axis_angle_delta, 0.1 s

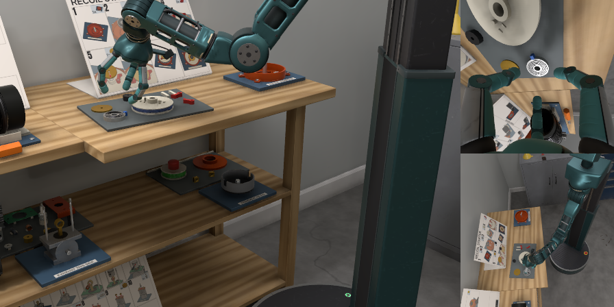R 574 -114 86, 32 -8 -94, 18 98 -2, 65, tips 0 -41 152, 35 20 152, -35 20 152. Base. Camera 351 1373 555, -3 -92 -40, -100 3 2

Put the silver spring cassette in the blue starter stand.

position: 1.1 -0.3 -1.6; rotation: 0.22 0.97 0.00 7.0; thumb: 0.0 0.0 0.0; index: 0.0 0.0 0.0; middle: 0.0 0.0 0.0
base: 0.0 0.0 0.0
